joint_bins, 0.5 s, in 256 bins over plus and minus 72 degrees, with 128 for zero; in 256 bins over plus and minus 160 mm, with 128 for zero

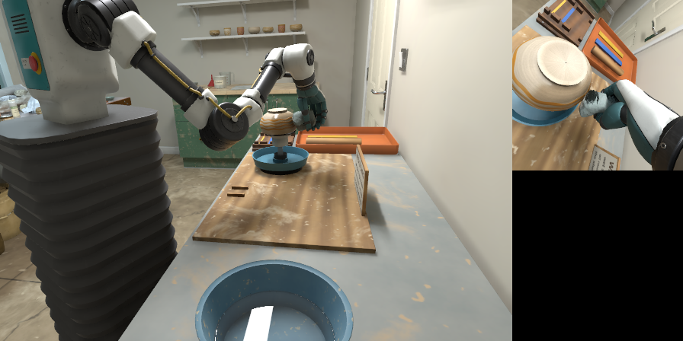R joints 22 33 101 33 -94 -13, 493 -405 163, -13 -19 -97, 95 26 -18, 0, tips 15 47 121, 22 59 125, 4 55 125, -13 51 122, -28 54 109. Torso joints 449. Base. Camera -406 -890 412, 73 58 -36, 60 -80 -5

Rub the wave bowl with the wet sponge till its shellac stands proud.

120 129 140 121 124 142 0 128 128 128 128 128 128 128 128 128 128 128 128 128 128 128 128 128 128 128
